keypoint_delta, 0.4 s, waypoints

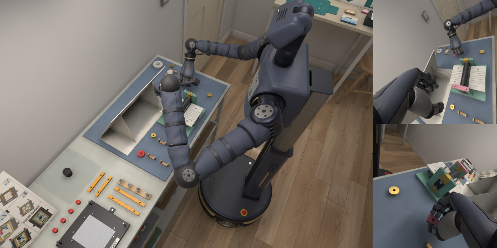R 59 1125 1089, 0 100 0, -16 -1 -99, 17, tips 15 31 124, 21 64 126, 4 63 125, -12 59 121, -28 59 110. L -47 852 728, 0 100 0, 27 0 -96, 34, tips 15 -23 125, 21 -72 125, 4 -71 126, -12 -72 122, -27 -74 109. Base. Camera 1194, 3 82 57, 100 -4 0

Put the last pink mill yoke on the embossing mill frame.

R511430432500500480496500512t500512496i499491498m500497499r499500500l500501500 L500500499502500496499500505t500500500m500499500r500500500l500500500 B500500500
